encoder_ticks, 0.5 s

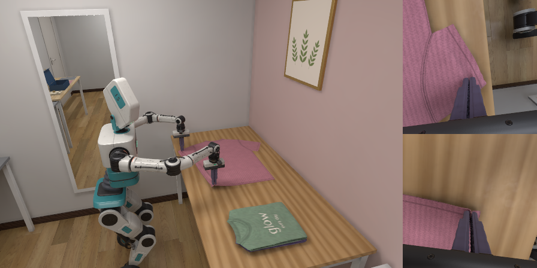R joints 87 24 -85 55 86 -91 120, 610 -215 43, 0 0 -100, -100 0 0, 4. L joints 80 53 -77 96 84 -96 -48, 482 295 42, 0 1 -100, -100 0 0, 1. Torso joints 283. Base. Camera 237 -1546 1050, 20 88 -43, 97 -23 -3
3041,2322,1077,2672,3024,1008,3418,4,2956,2656,1169,3145,3008,960,1504,1,283,0,0,2048

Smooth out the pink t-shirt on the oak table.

3056,2425,1054,2883,3054,1007,3529,5,2953,2731,1172,3281,3032,955,1567,2,278,0,0,2048
